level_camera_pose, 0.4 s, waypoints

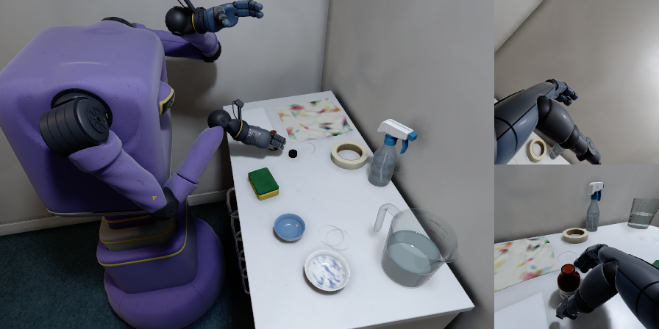R 27 652 798, 35 77 53, 83 1 -56, 68, tips 17 0 107, 26 83 107, 7 83 107. L -33 262 816, 60 -2 -80, -80 4 -60, 83, tips 17 11 104, 26 -92 107, 7 -92 107. Camera 692, -5 69 72, 100 8 0
R507663449535577553583501444068t500500500i500500500m500500500 L492566454560498420420504440083t500500500i500500500m500500500

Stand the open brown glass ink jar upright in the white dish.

R508666451535577553583501444071t500497499i500501499m500501499
